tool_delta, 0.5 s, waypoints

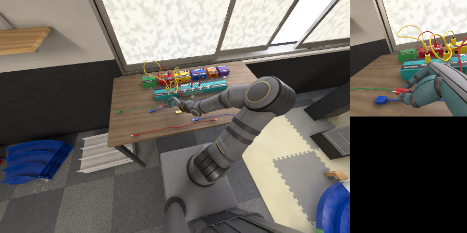R -61 568 436, -85 52 -8, -9 0 100, 2, tips 13 29 105, 13 50 106, 6 38 53. Base. Camera 625, 0 85 53, 100 0 0

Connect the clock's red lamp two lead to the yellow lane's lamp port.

R512499492500500500498t500508498i501493498m500500501
